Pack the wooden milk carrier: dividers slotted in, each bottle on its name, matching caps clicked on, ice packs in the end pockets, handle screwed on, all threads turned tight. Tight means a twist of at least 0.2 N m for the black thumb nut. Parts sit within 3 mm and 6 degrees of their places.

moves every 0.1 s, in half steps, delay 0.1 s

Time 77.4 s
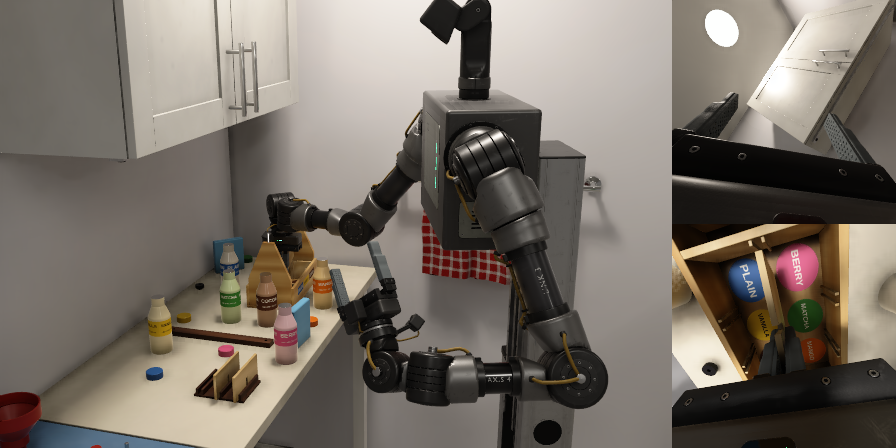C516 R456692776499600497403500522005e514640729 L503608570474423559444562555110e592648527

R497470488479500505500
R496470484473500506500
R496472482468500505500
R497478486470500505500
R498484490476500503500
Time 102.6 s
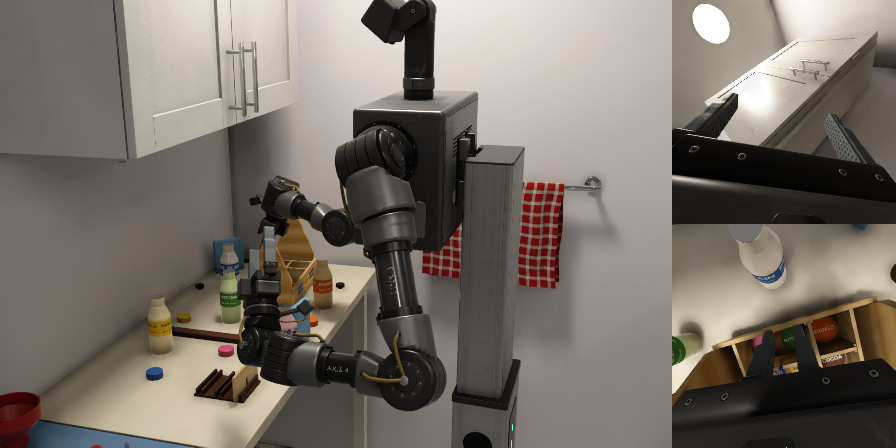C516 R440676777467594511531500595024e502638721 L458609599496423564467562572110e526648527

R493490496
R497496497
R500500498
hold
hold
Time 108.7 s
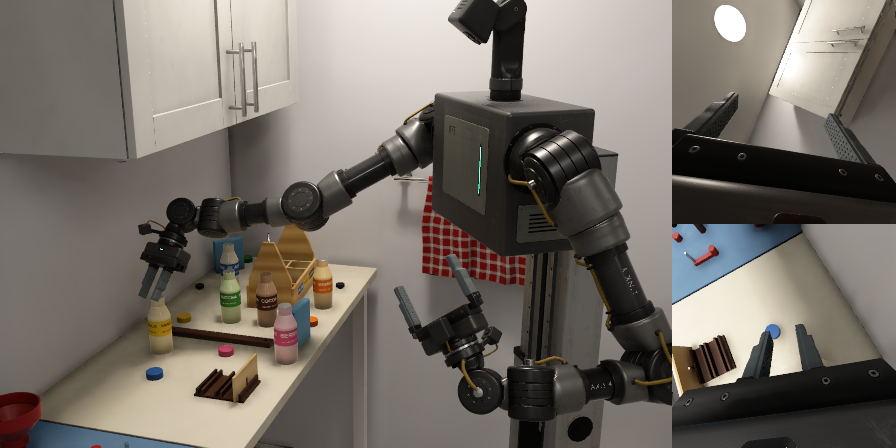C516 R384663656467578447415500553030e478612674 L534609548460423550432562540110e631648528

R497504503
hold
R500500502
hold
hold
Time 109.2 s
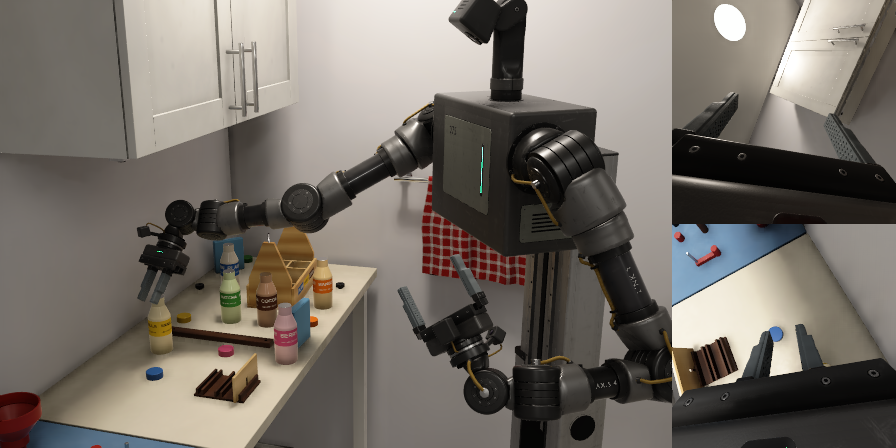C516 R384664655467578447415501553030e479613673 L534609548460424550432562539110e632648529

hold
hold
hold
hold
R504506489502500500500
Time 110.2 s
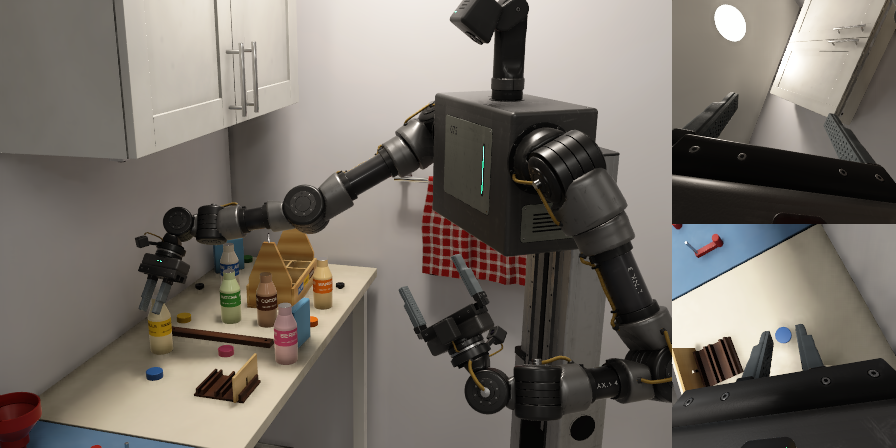C516 R386667648471581450414500551030e479613669 L535609548460423550431562539110e632648529

R570544420527488485500
R580536430527488485500
R593532440530488487500
R599524448530488487500
R605516455528488487500
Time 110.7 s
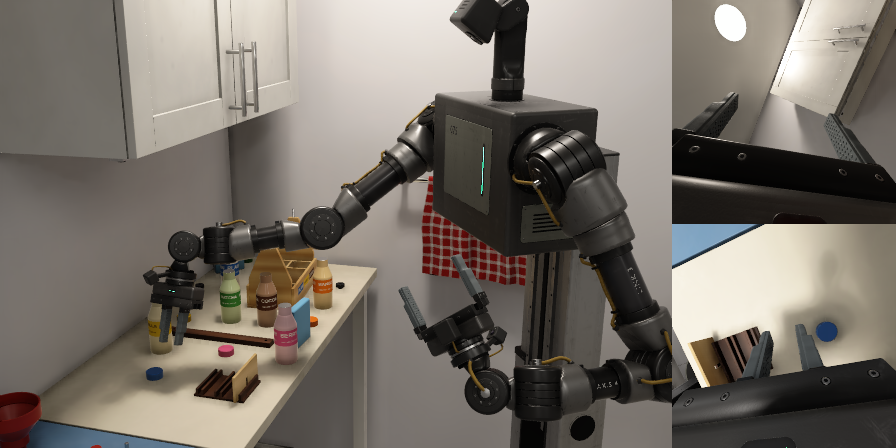C516 R404679628486594470409500542030e489622656 L535609548460423550431562539110e632648529

R610514462528488487500
R610512468528488489500
R603508474524490490500
R588508482521492491500
R569508488515494492500
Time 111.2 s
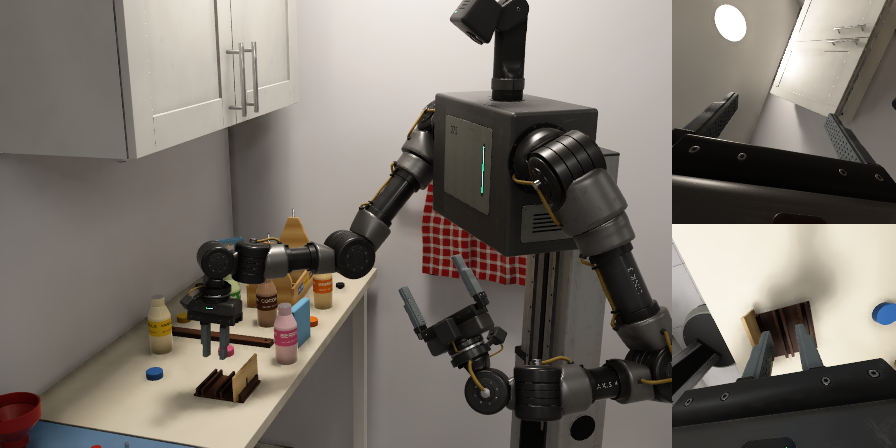C516 R431682618496600492405499532030e504636653 L535609548460423550431562539110e632648529

R546506494509496496500
R526506498505498497500
R512504499
hold
hold
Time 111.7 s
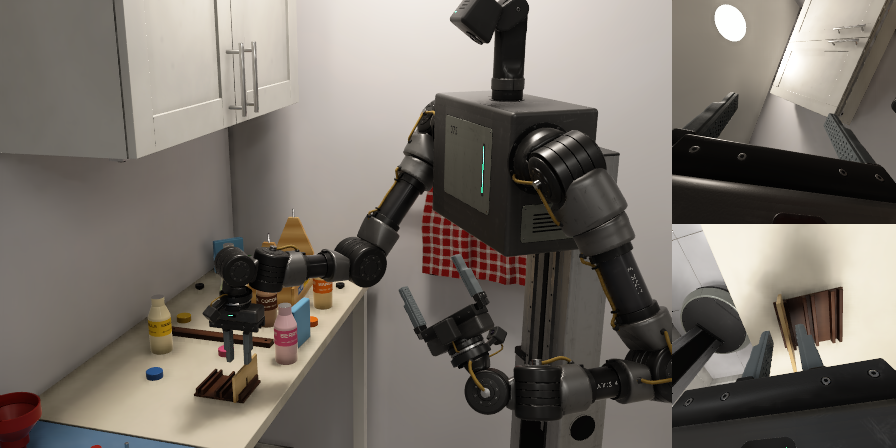C516 R442684616500600500404500529030e509640654 L535609548460423550431562539110e632648529

hold
R498514500
R499528502
R499538502
R500536502500502500500
R500534500
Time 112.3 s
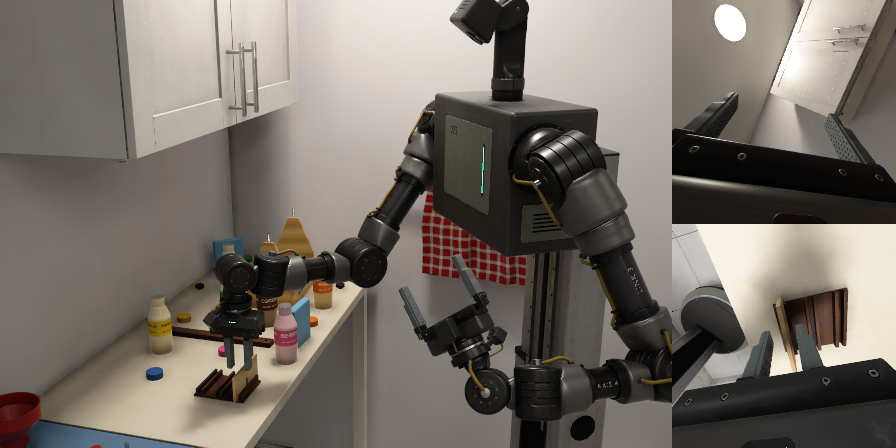C516 R442688616500600500404500529030e509640654 L535609548460423550431562539110e632648529

R500528500
R500522500
R500512500
R500506500
hold
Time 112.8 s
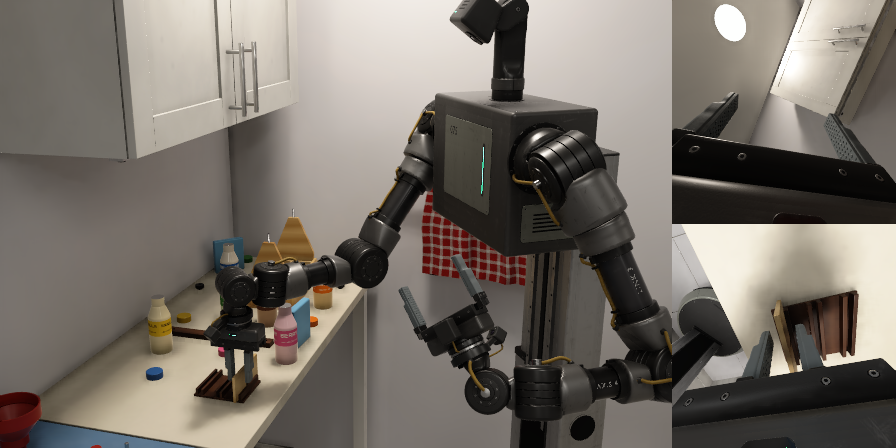C516 R442695616500600500405500530030e510641653 L535609548460423550431562539110e632648529

hold
R500498500500500500470
hold
hold
hold
hold
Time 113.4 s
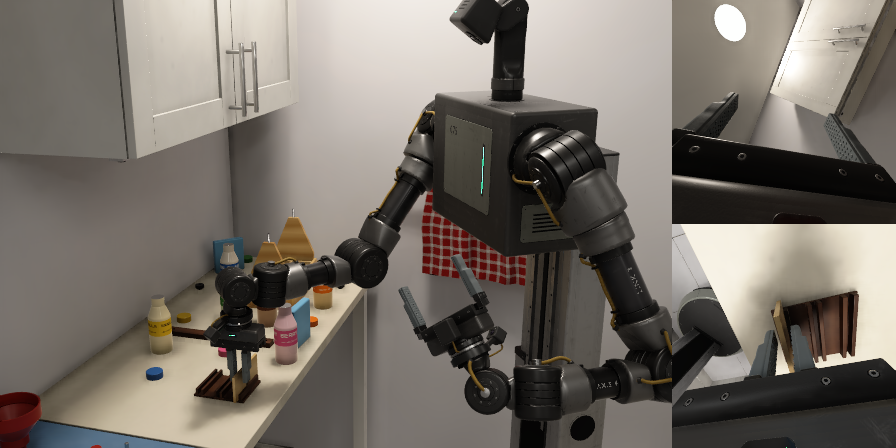C516 R442695616500600500405500530012e510641653 L535609548460423550431562539110e632648529

hold
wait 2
R500496502
R500488502
R500478500
R499468504
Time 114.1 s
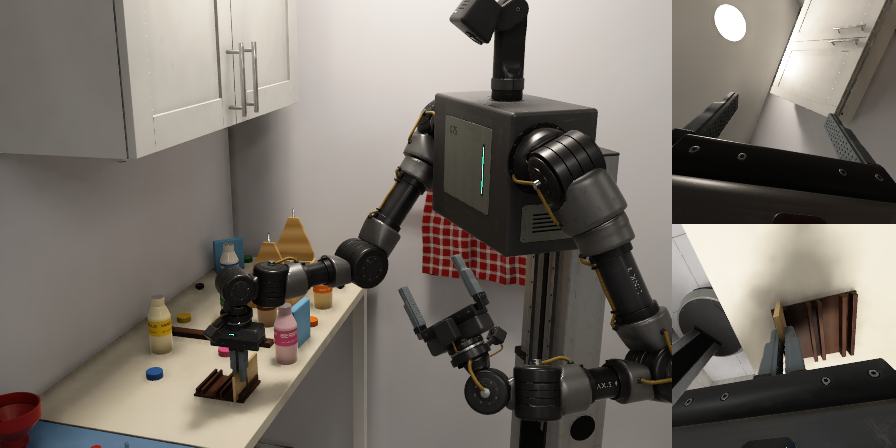C516 R442694616500600500405500530005e510641654 L535609548460423550431562539110e632648529

R487458525500506500500
R475454553500516500500
R464456576500524500500
R458462592500528500500
R453462599500532500500
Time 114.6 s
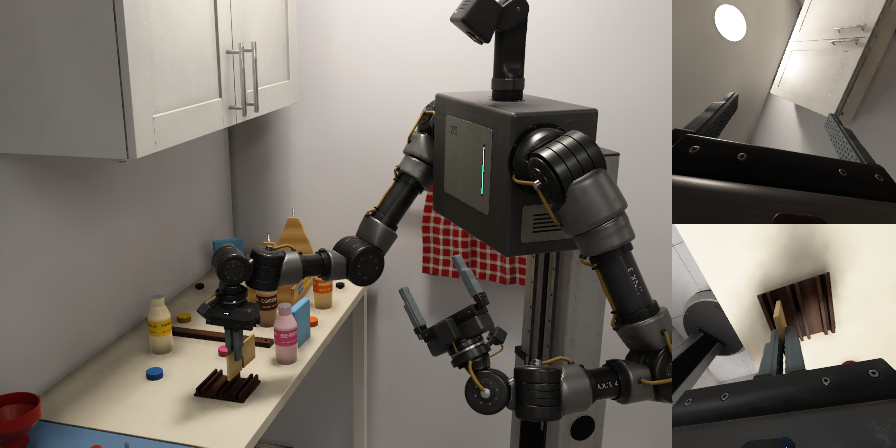C516 R439685623500600500407500536005e507640658 L535609548460423550431562539110e632648529

R453462599500536500500
R453460599502538500500
R455462597502538500500e465480537
R452458595500538500500
R454458595500538500500
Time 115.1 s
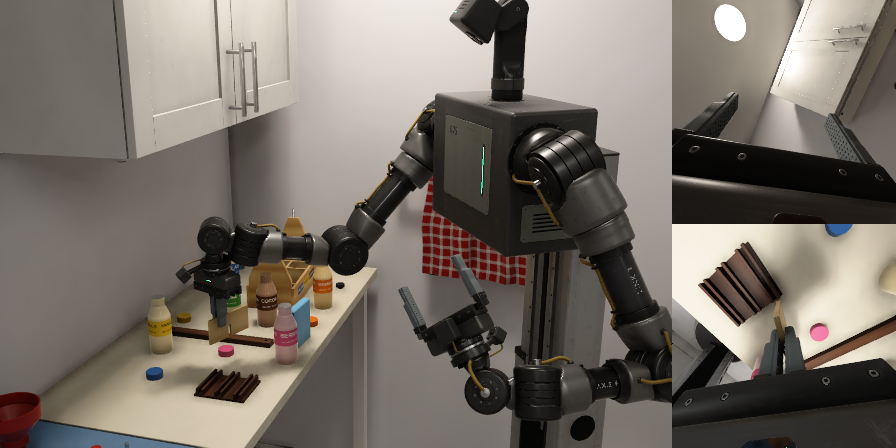C516 R427676647500600500422500562005e499637669 L535609548460423550431562539110e632648529

R450452596500538500500
R454452593500538500500
R452448593500538500500
R453446591502536500500
R454446587502532500500
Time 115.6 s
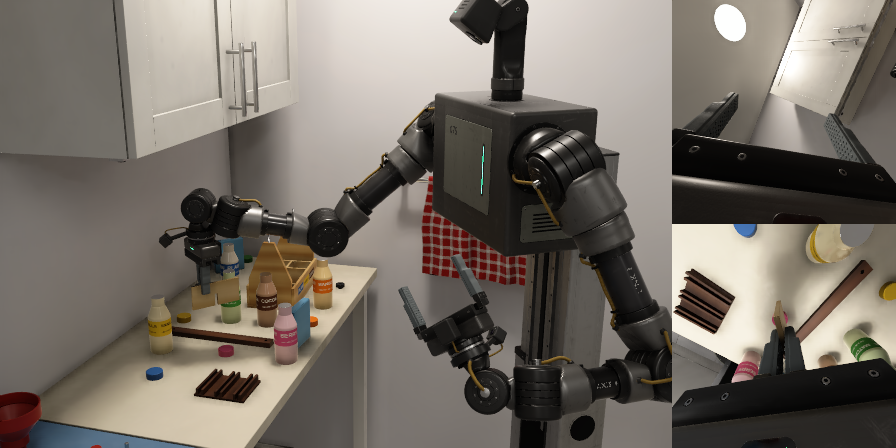C516 R415665671500600499446501584005e489628679 L535609548460423550431562539110e632648529

R457448582502530501500
R463454570500524502500
R471464554500518500500
R480474537500512500500
R487484524
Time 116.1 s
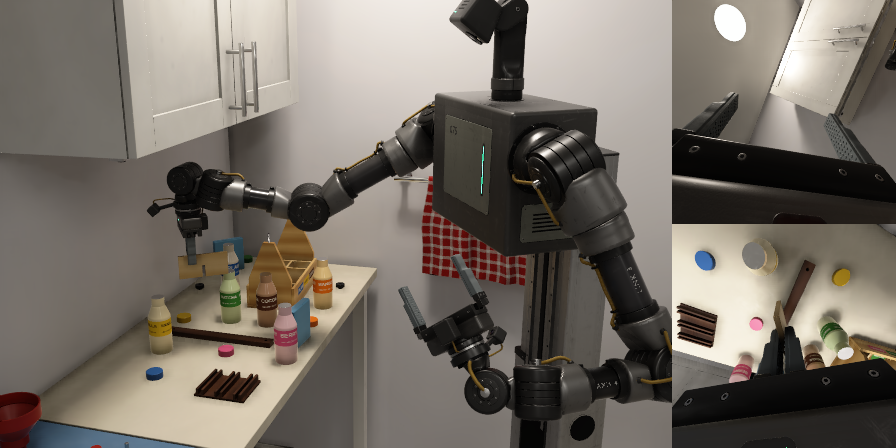C516 R405652690500600500469500595005e479614687 L535609548460423550431562539110e632648529

R494492510
hold
R500498500500502500500
hold
R500500500500500500500
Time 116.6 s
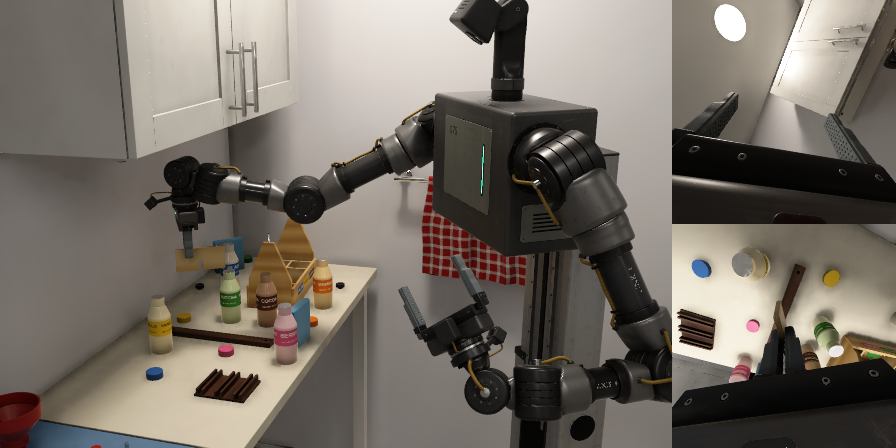C516 R402649695500600500473500596005e477611689 L535609548460423550431562539110e632648529

B501500496
B506500486
R500500500 B513500471
R499502504 B520499458
L491500504 B526499449
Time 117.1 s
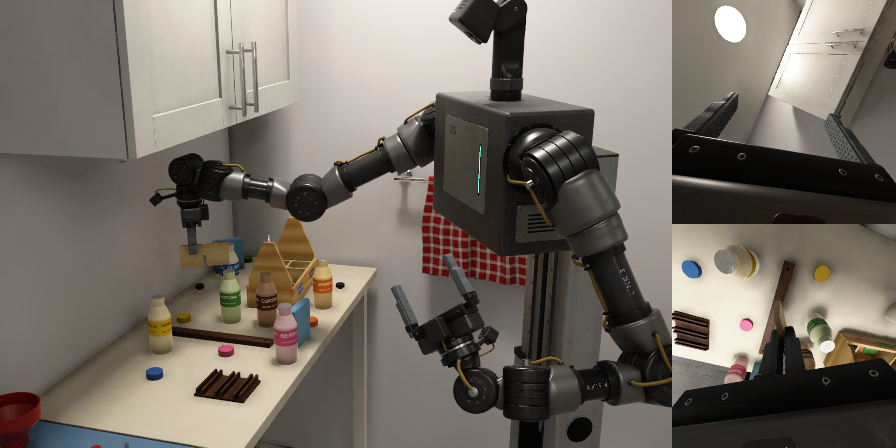C516 R405649703500600500478500598005e478611694 L529609550462423552433561542110e625648527

R495506505 B530499442
R499502502 B532499437
B532499433
B532499433
B530499437
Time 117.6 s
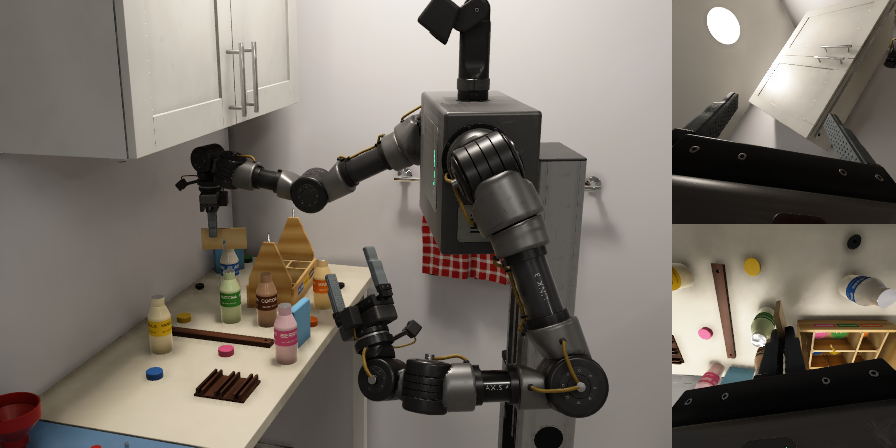C516 R413650744500600500501500600005e483612717 L498609566475423559445562557110e586648520

B525499446
B520500457
R501498496 B514500470
B506500486
R501494494 L506500492
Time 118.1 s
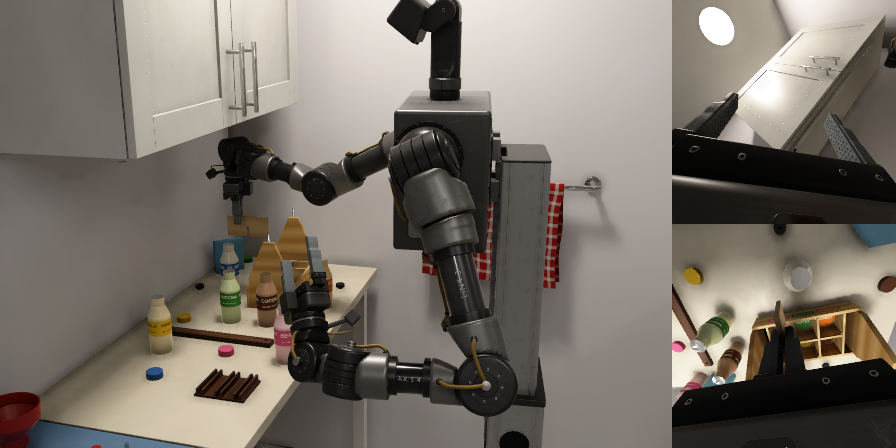C516 R425650773500600499519501598005e490612734 L476609583486424563456562565110e555648522

hold
hold
hold
R499504502
L499500502
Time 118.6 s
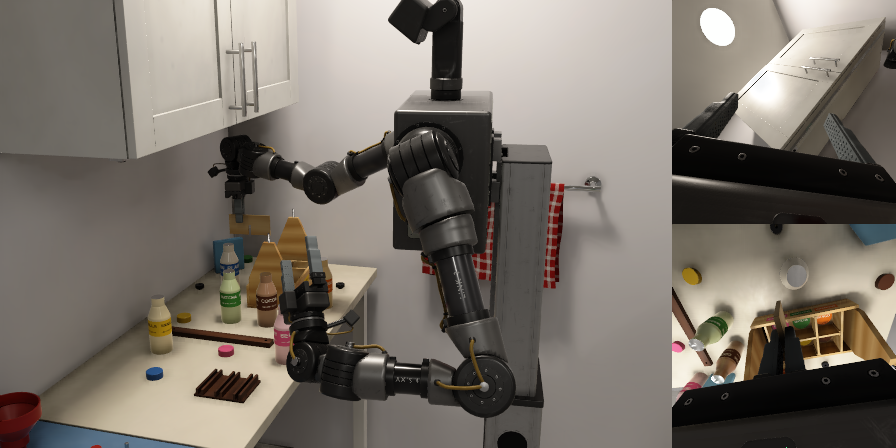C516 R426649773500600500520500598005e490611734 L477609583487423563457562566110e555648522

hold
hold
hold
hold
R506514501
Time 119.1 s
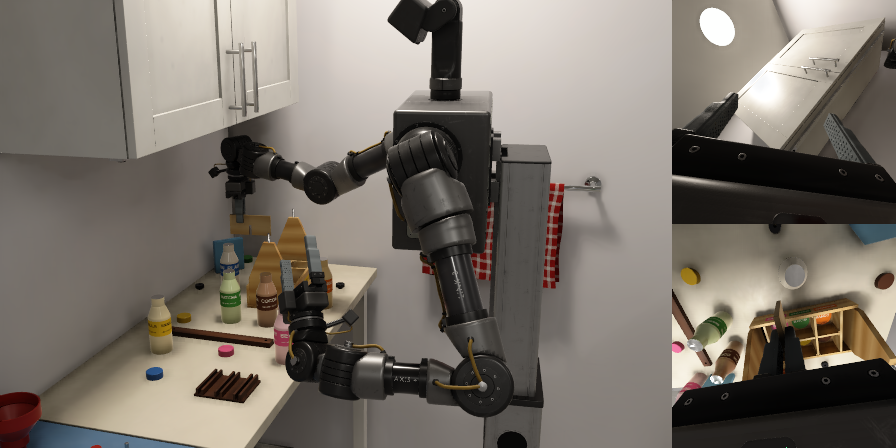C516 R426649774500600500520500598005e490611734 L477609583487423563457562566110e554648522

R518528498
R537552493
R553572490
R569584486500502500500
R571580486
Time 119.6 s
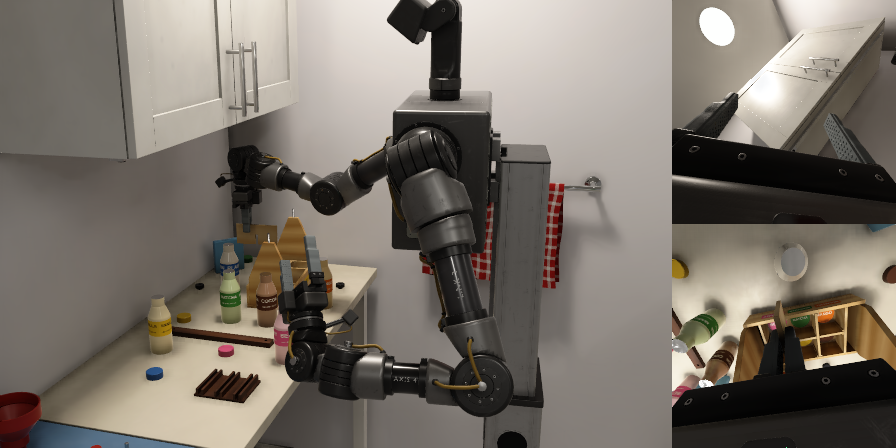C516 R432659773500600500520500598005e496621733 L477609583487423563457562566110e555648522

R562568486
R550554486
R533538490
R519524495
R508512498
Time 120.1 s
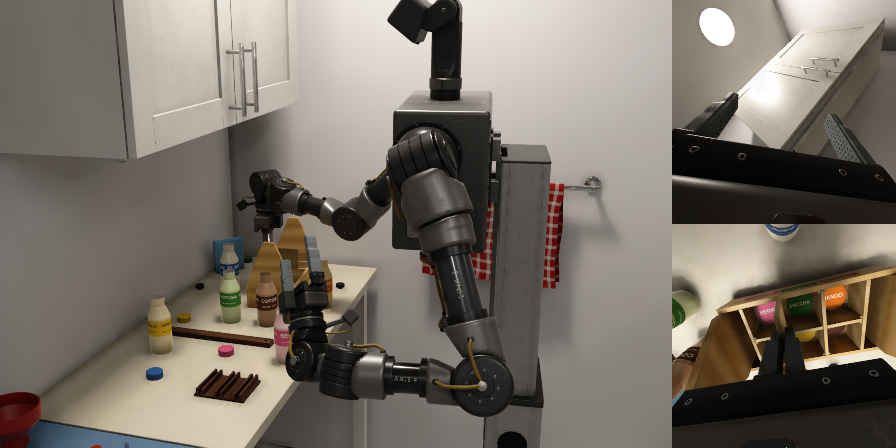C516 R446675769500600500521500598005e509636728 L477609583487423563457562566110e554648522

hold
hold
hold
R499502504487502497500
R499506506474502496500
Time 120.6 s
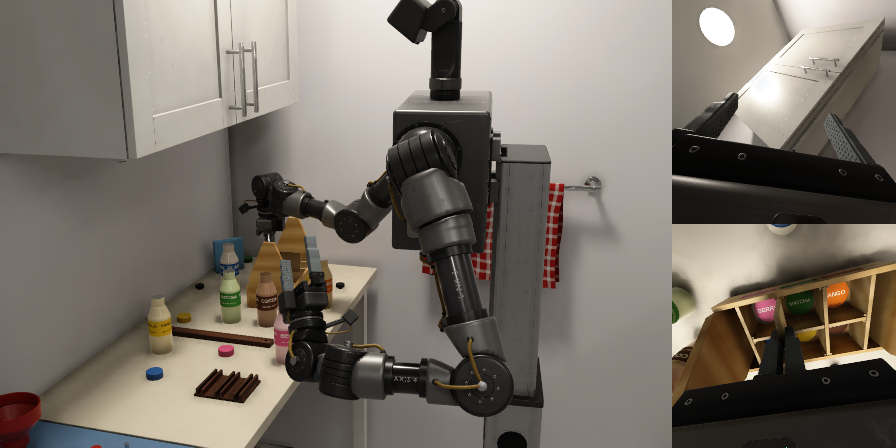C516 R447676769500600500521500598005e510637728 L477609583487423563457562566110e555648522

R498510509469502497500
R499514506473500498500
R501514504482500500500
R500512502
R498508500
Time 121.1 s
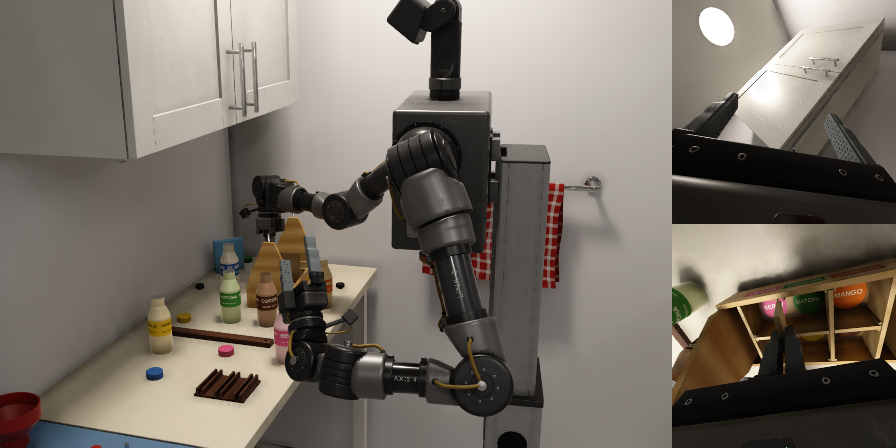C516 R447679771502598478522521595005e503629731 L476609583487423563457562566110e555648522

R496504501503500503500
R498504499502500508500
R502504500502500510500
R503504503502500508500
R504504507503500503500
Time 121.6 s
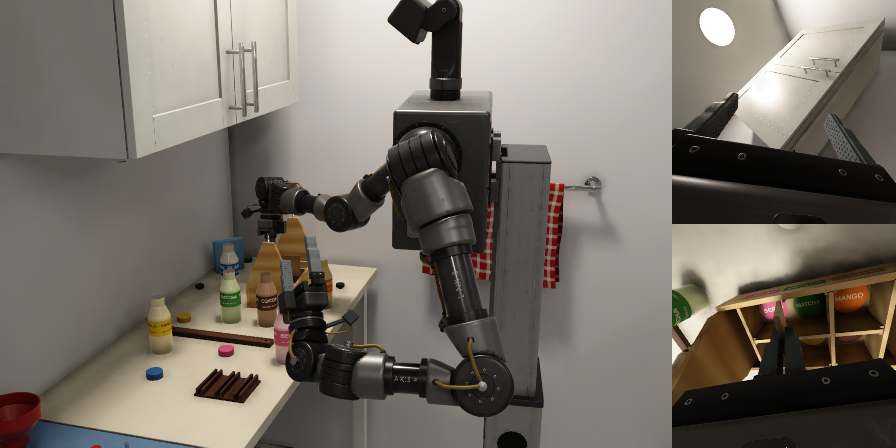C516 R447680771497598479521521595005e504631729 L477609583487423563457562566110e555648522

R502504501512500497500
R501504496523500495500
R497506488529500493500
R499508488527500494500
R498506490518500496500
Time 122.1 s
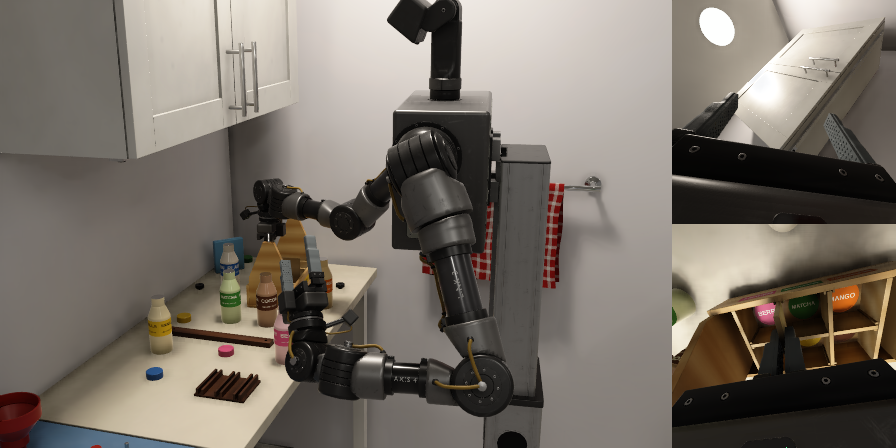C516 R447681770499600495522505597005e508635727 L477609583487423563457562566110e555648522

hold
hold
hold
R500518500
R500532500
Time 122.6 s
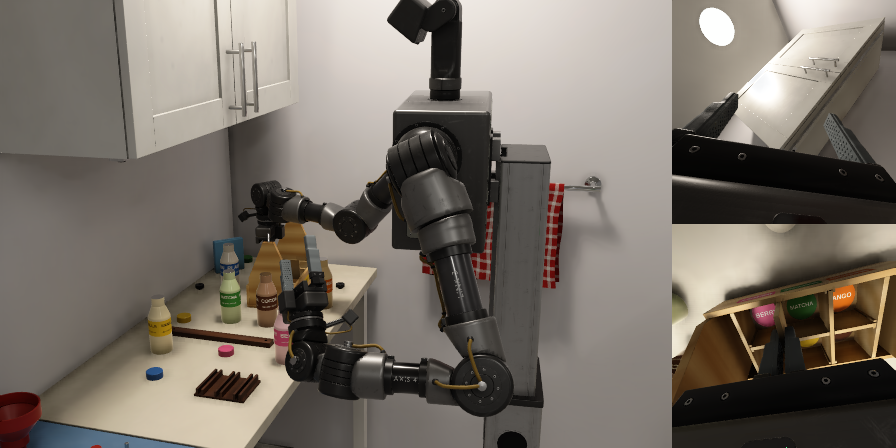C516 R447682770501600500522500598005e510637727 L477609583487423563457562566110e554648522

R500530500
R500516500
R501506498
R503504495
R501506496
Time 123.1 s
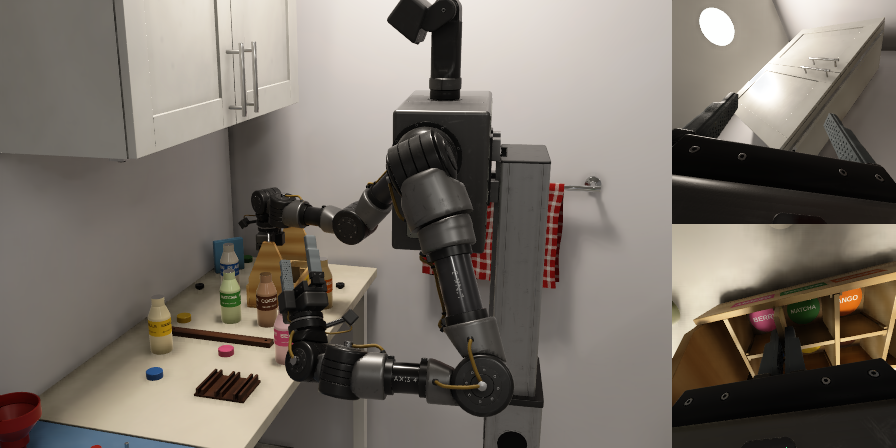C516 R447687769501600500522500598005e509637726 L477609583487423563457562566110e555648522

R500512498
R498522500
R500532500
R500530500
R500522500
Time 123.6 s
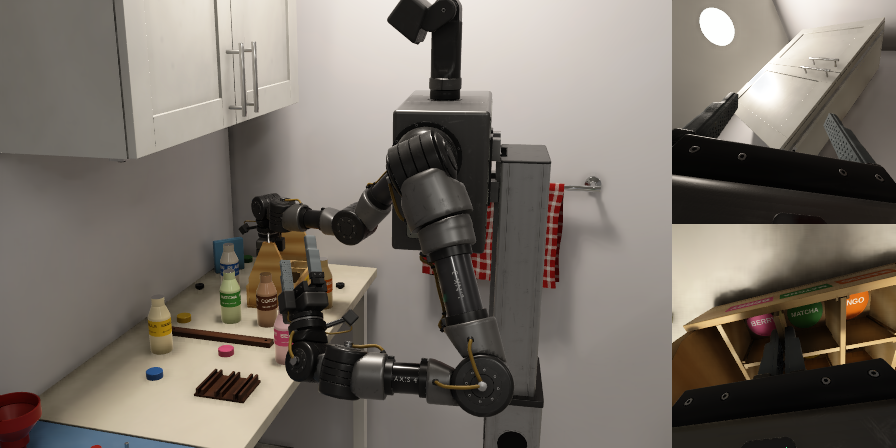C516 R447692769501600500522500598005e509637725 L477609583487423563457562566110e555648522

R500510500
R500504500
hold
hold
R500502500500500500519
hold
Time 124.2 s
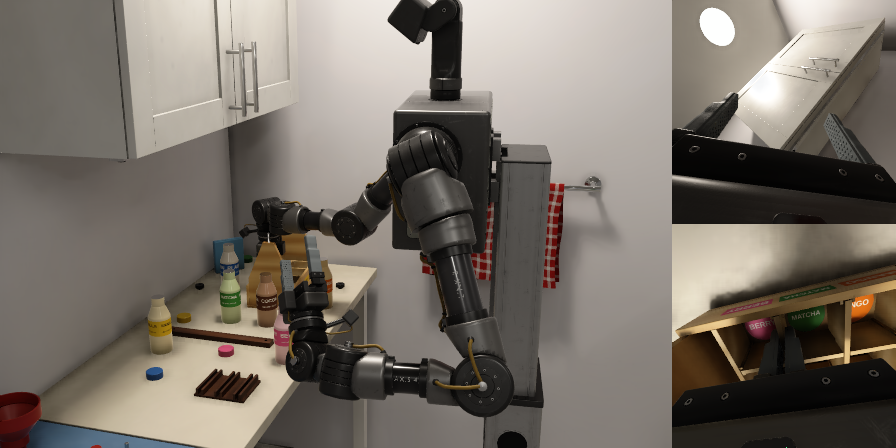C516 R447695769500600500522500598005e509637724 L477609583487423563457562566110e555648522

hold
hold
hold
hold
R500490500
R500478500
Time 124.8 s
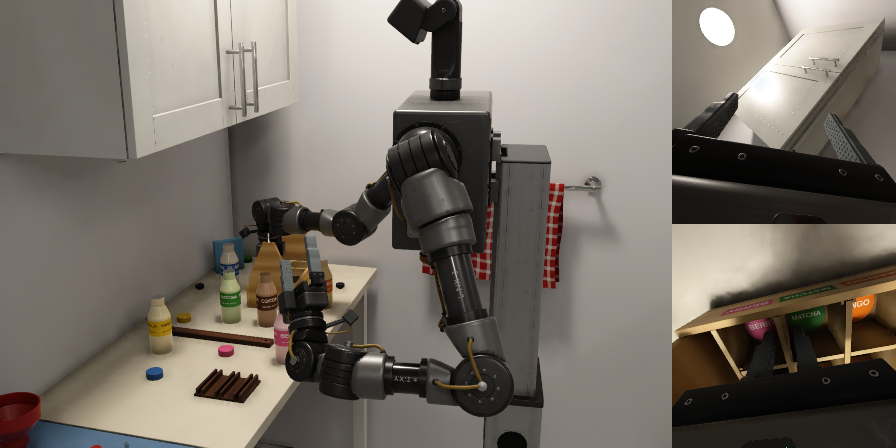C516 R447695769500600500522500598024e509637724 L477609583487423563457562566110e555648522

R502458500500500502500
R507440496501502504500
R528426487503506514500
R554424475505508521540e578554482
R578434464506512527540e599566467
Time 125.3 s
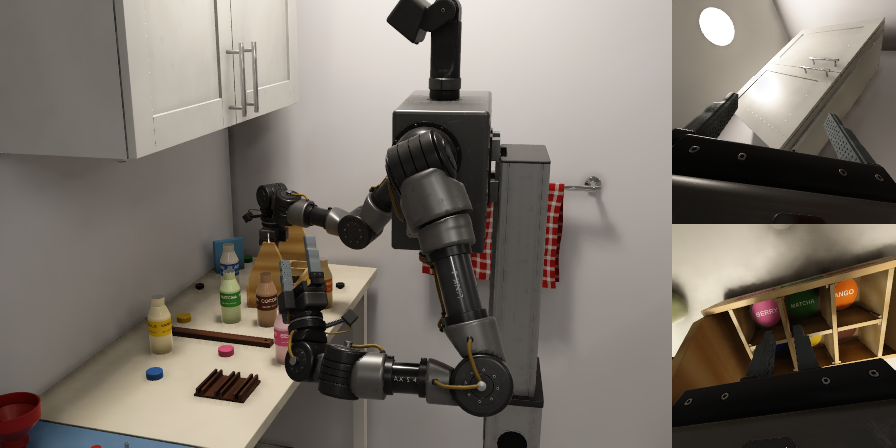C516 R450682768494600502524500597024e513640725 L476609583487423563457562566110e555648522

R589440459509512531540e605562457
R591450456510514533528
R589454457510514533500
R586460455509512531500
R584462454510512526500
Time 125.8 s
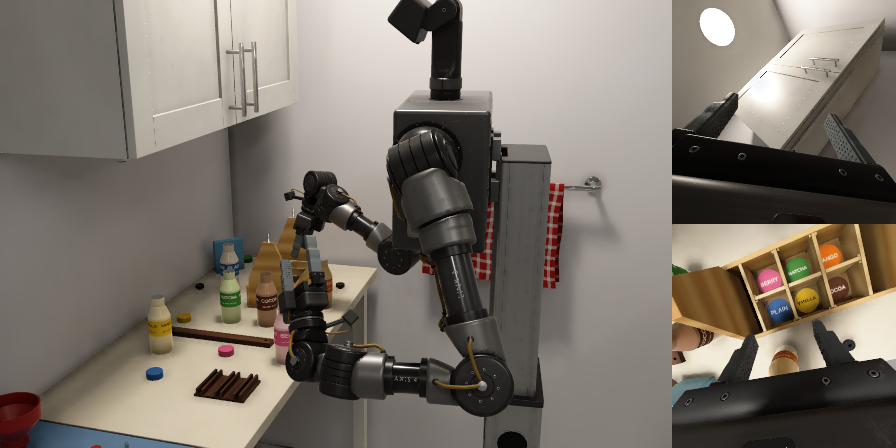C516 R471667757468594512535500594070e539655714 L477609583487423563457562566110e554648522

R572470455509510521500
R557478460506508517500
R532494470503504512500
R512504481501502506500
R500508490
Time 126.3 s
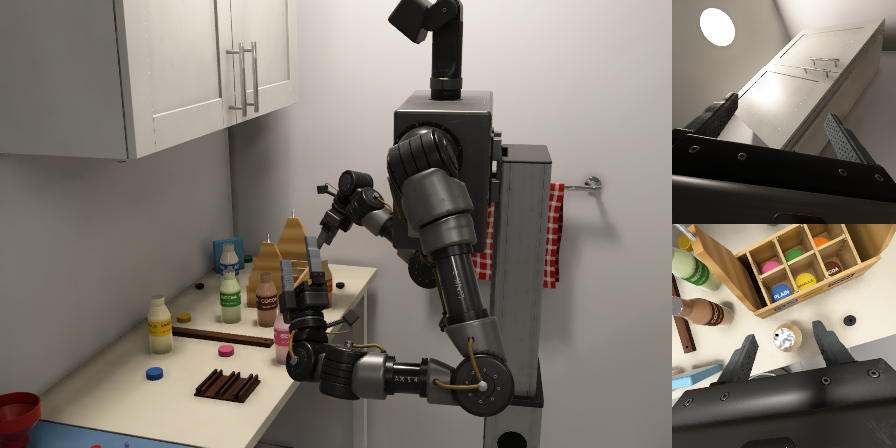C516 R485662748455587519540500592070e558660701 L477609583487423563457561566110e554648522

hold
hold
hold
hold
R498514500
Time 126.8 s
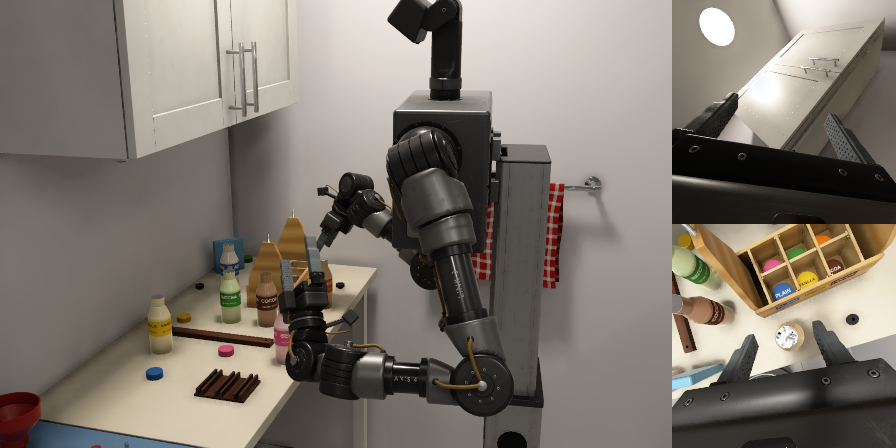C516 R485663747455587520540500591070e559660700 L477609583487423563457562566110e554648522

R498530500502500501500
R500540500
R500536500
R500532500
R500528500500500500460
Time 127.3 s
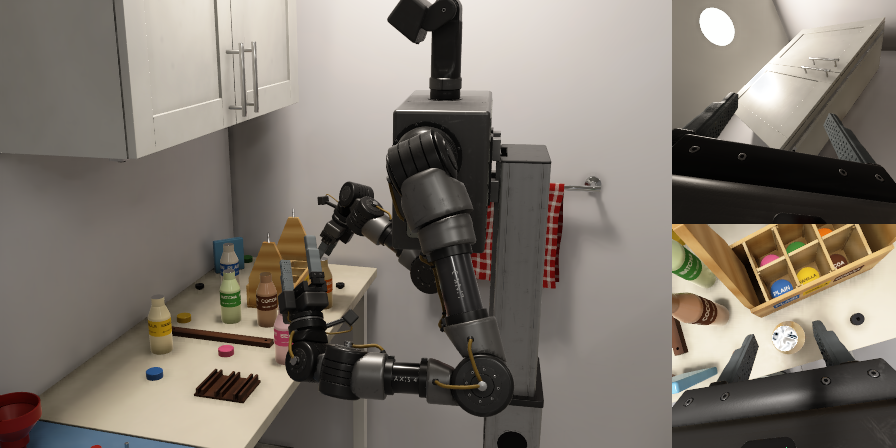C516 R485670747454586520540500592070e558660693 L477609583487423563457562566110e554648522

R500522502500500500460
R500514500500500500460
R500506500500502500460
R502502500500500498460
hold
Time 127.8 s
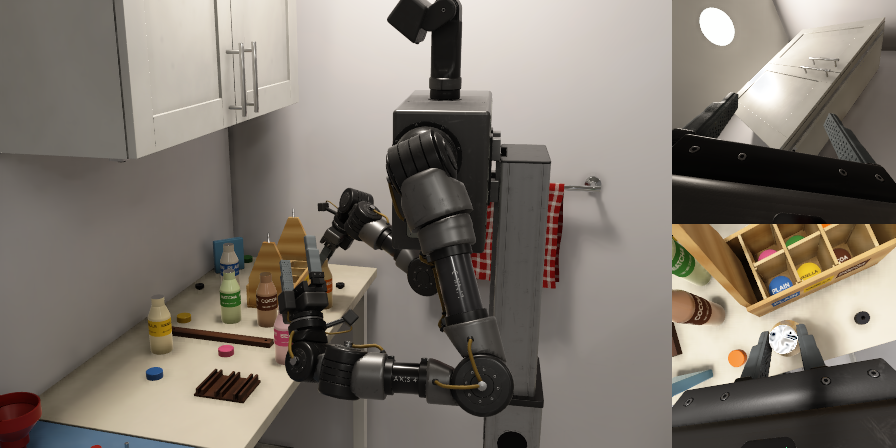C516 R485674747454586520541500591032e556660688 L477609583487423563457562566110e554648522

R500500500500500500500
hold
R500500500
hold
hold
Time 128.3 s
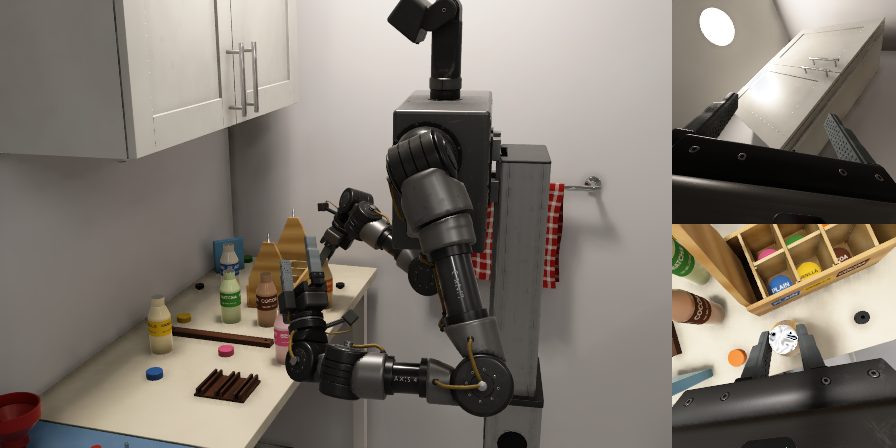C516 R485674747454586520541500591032e557660688 L477609583487423563457562566110e554648522

R500492500
R500480500
R499448502502502500500
R495422505502504500500
R480410521500506500500
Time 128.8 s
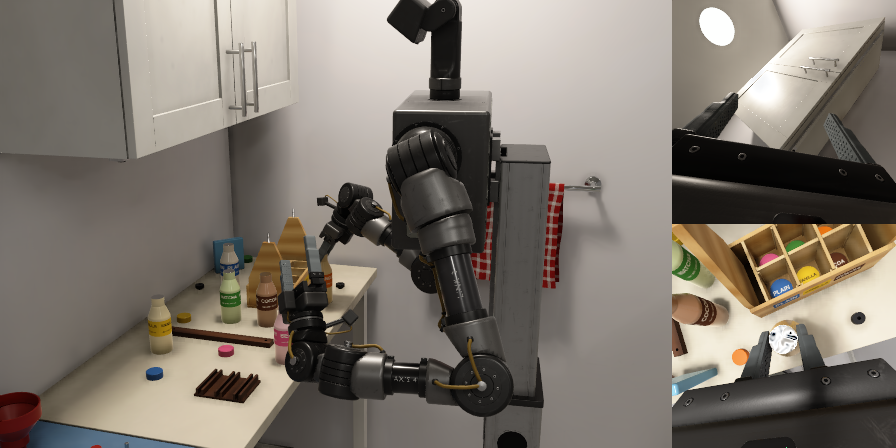C516 R485670747455587521541500591032e559660693 L476609583487423563457562566110e554648522

R461414538500508502500
R443436563500512502500
R434462579500514500500
R432478590500514500500
R435482593500514502500
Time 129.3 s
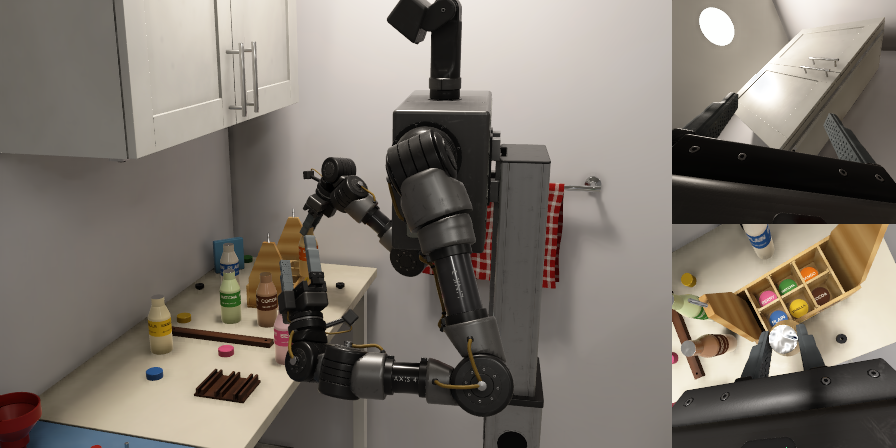C516 R473653761457587525550500587032e547656715 L476609583487423563457562566110e555648522

R438486594500514502500
R438486594500514502500
R439490592502514500500
R442494587502512500500
R454500574502508500500
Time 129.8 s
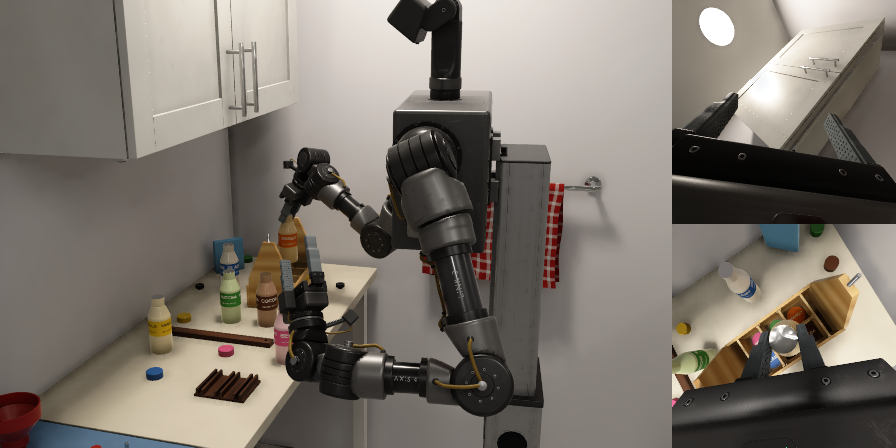C516 R457650784460587529559500580032e528647726 L477609583487423563457562566110e555648522

R464502558500506502500
R479508536
R489510515
R497508503502502500500
hold
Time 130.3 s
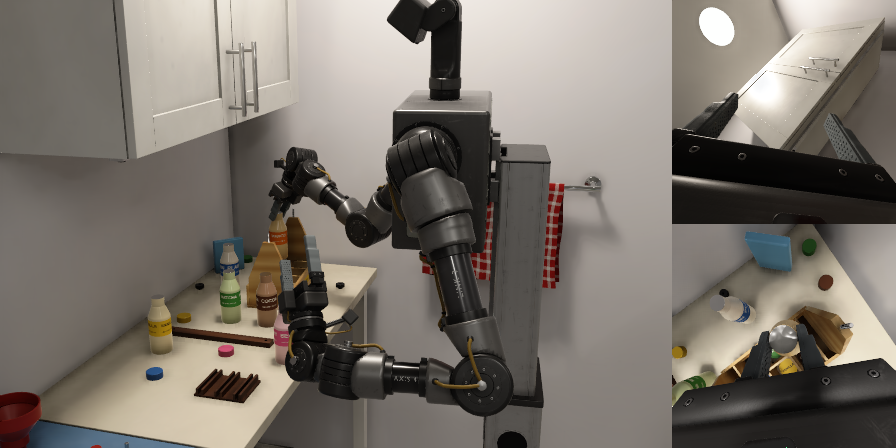C516 R450653794461587531562500578032e518641729 L477609583487423563457562566110e555648522

hold
hold
R502504500
R502512500
R502520500499500502500
R500524500
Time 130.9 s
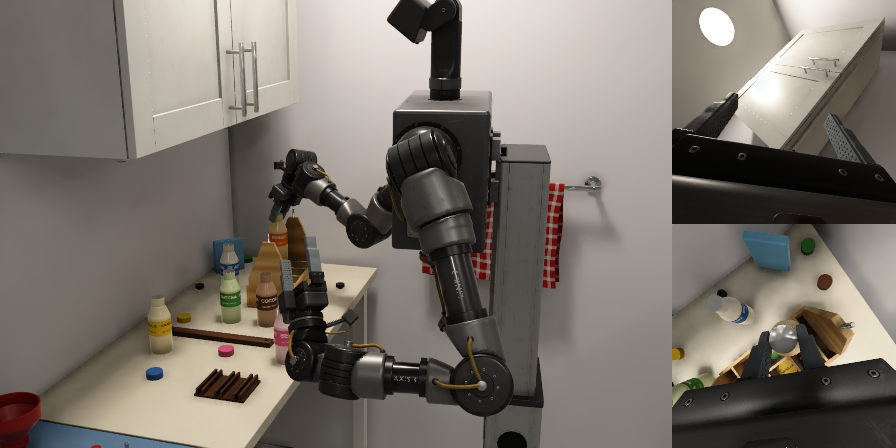C516 R451654795462587532563500578032e519642729 L477609583487423563457562566110e554648522

R500528500
R500534500
R502546500
R502554500
R501552498
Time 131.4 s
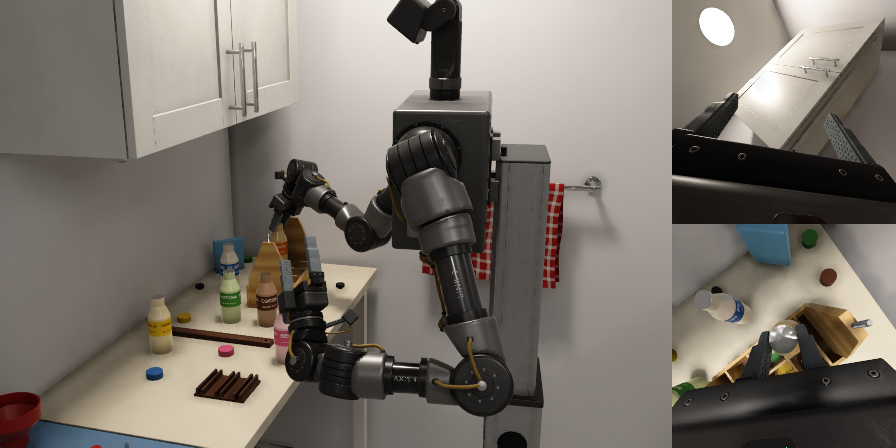C516 R451663795461586531563501578032e518643723 L477609583487423563457562566110e554648522

R501540498
R502526500
R500514500500500500515
hold
hold
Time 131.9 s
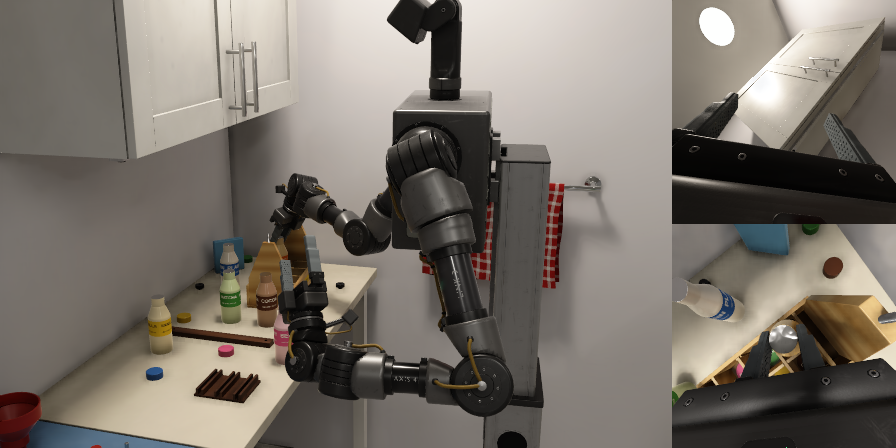C516 R451672795461586531563501578032e516644719 L477609583487423563457562566110e554648522

hold
hold
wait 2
R502492500
R500480498
R499462494502498500500
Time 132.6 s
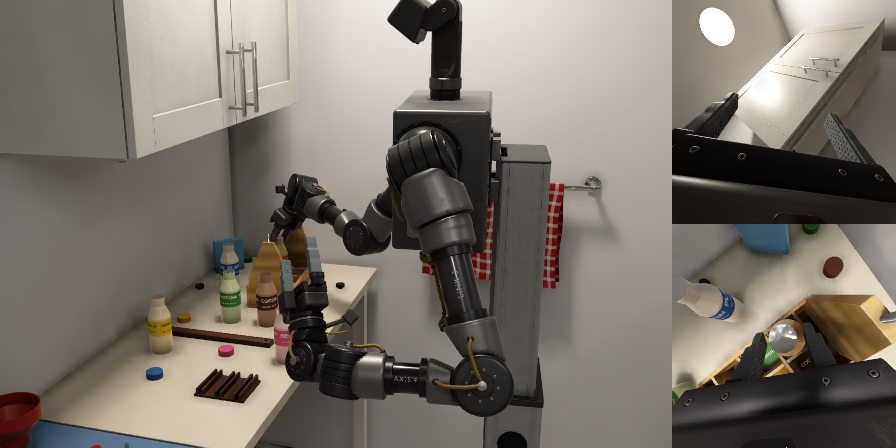C516 R451672795461586531563501578047e516644719 L477609583487423563457562566110e554648522

R492450481500496500523
R478452450500490500500
R465462418500484500500
R457476395500480500500
R454480391500478500500
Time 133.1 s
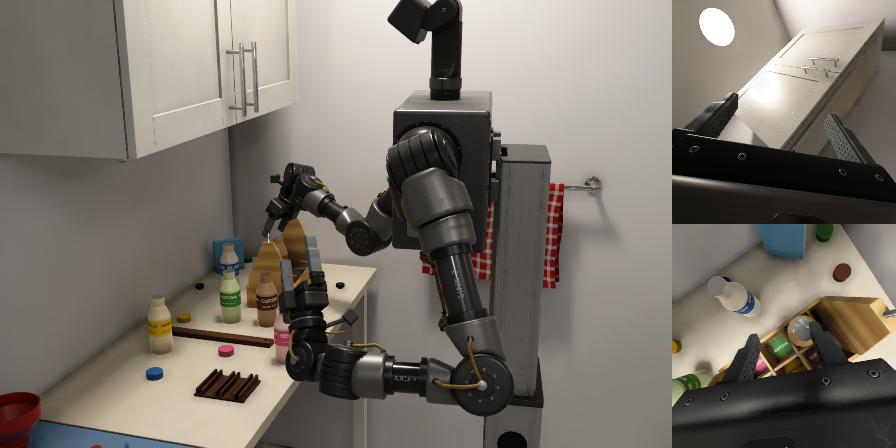C516 R448663788459586530559500580062e518645720 L477609583487423563457562566110e554648522

R454484390498476500500
R454484391498474499500e492508467
R454486391498474499500
R454488390500474500500
R454490391500474502500
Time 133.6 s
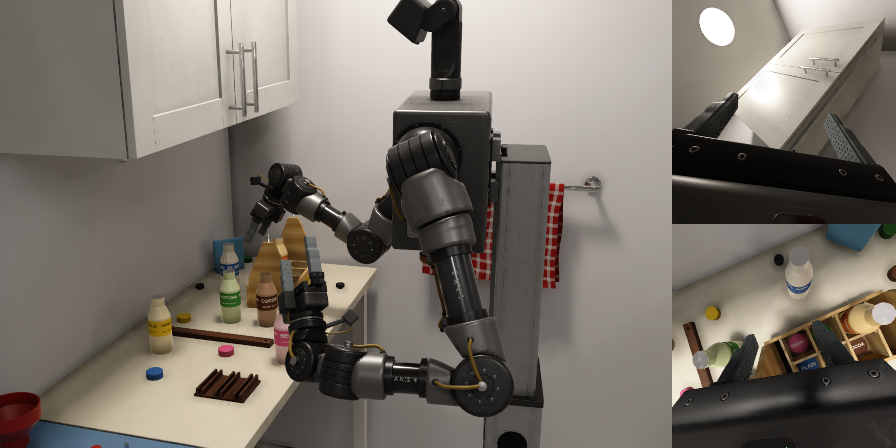C516 R436657759454587520541500591070e518647714 L477609583487423563457562566110e555648522

R456496389498476500500
R459502393498478500500
R462510400500480500500
R469520419500482500500
R478528441500486500500
